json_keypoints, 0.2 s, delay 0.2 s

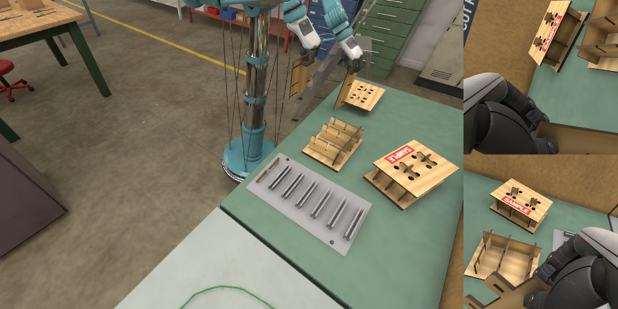R 380 -243 1228, -12 36 -93, 93 -28 -23, 0, tips 15 39 124, 21 54 125, 3 55 125. L 461 52 1093, 18 32 -93, -92 38 -4, 0, tips 15 -38 124, 21 -54 125, 4 -53 125. Base. Camera 707 -962 1587, -46 48 -74, 74 67 -2
{"right": {"points": [395.4, -285.9, 1339.1, 371.0, -240.1, 1230.4, 390.0, -245.9, 1225.6], "thumb": [14.9, 39.0, 124.3], "index": [20.7, 54.1, 125.1], "middle": [3.4, 54.7, 125.4]}, "left": {"points": [440.1, 13.4, 1204.8, 452.1, 55.8, 1092.7, 470.8, 48.0, 1093.6], "thumb": [15.3, -37.8, 124.0], "index": [20.9, -53.7, 125.1], "middle": [4.1, -52.7, 124.9]}, "base": [0.0, 0.0, 0.000]}

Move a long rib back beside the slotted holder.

{"right": {"points": [395.5, -285.9, 1339.5, 371.3, -240.2, 1230.7, 389.9, -245.9, 1226.0], "thumb": [16.5, 59.9, 115.4], "index": [20.1, 39.7, 119.0], "middle": [4.7, 47.6, 122.4]}, "left": {"points": [438.1, 8.6, 1204.7, 449.9, 50.9, 1092.6, 468.6, 43.1, 1093.4], "thumb": [16.4, -57.1, 116.6], "index": [20.3, -41.8, 119.6], "middle": [4.8, -45.7, 121.6]}, "base": [-0.1, 0.0, 0.000]}
